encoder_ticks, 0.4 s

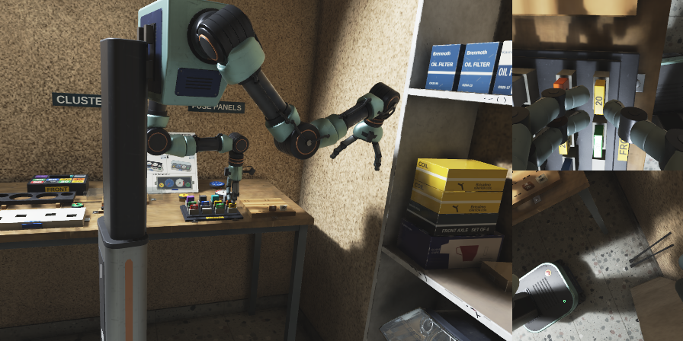R joints 38 -1 80 26 -109 43, 608 -131 316, 9 42 -90, 85 -50 -15, 126, tips 0 -75 146, 12 74 147, -12 74 147. L joints -12 1 104 -4 -91 78, 359 264 75, 2 9 -100, -20 -98 -9, 10, tips 0 13 144, 12 -15 146, -12 -14 147. Torso joints 945. Base. Camera -286 -1057 561, 48 85 -24, 88 -47 7
2478,2037,2956,2343,803,2539,126,0,-75,146,12,74,147,-12,74,147,1916,2060,3235,2001,1008,2940,10,0,13,144,12,-15,146,-12,-14,147,945,0,0,2048

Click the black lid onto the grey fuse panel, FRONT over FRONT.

2478,2037,2955,2342,804,2539,126,0,-75,146,12,74,147,-12,74,147,1927,2065,3380,2005,851,2930,15,0,16,145,12,-16,146,-12,-16,147,945,0,0,2048
